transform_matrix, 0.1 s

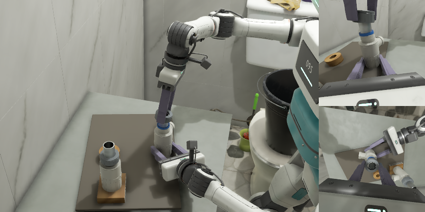R 542 -9 163, 15 7 -99, 29 95 11, 50. L 541 -9 27, 39 -87 -31, -91 -41 0, 54. Base. Camera 558 913 852, 0 -81 -58, -100 -1 2
right matrix: -0.946 0.286 0.154 0.542 0.299 0.952 0.066 -0.009 -0.128 0.109 -0.986 0.163; gripper: 0.050
left matrix: 0.128 -0.911 0.391 0.541 -0.282 -0.412 -0.867 -0.009 0.951 0.000 -0.310 0.027; gripper: 0.054
base: 0.000 0.000 0.000

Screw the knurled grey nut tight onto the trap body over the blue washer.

right matrix: -0.947 0.288 0.143 0.545 0.298 0.953 0.059 -0.007 -0.120 0.099 -0.988 0.162; gripper: 0.042
left matrix: 0.128 -0.912 0.390 0.541 -0.282 -0.411 -0.867 -0.009 0.951 0.001 -0.310 0.027; gripper: 0.044
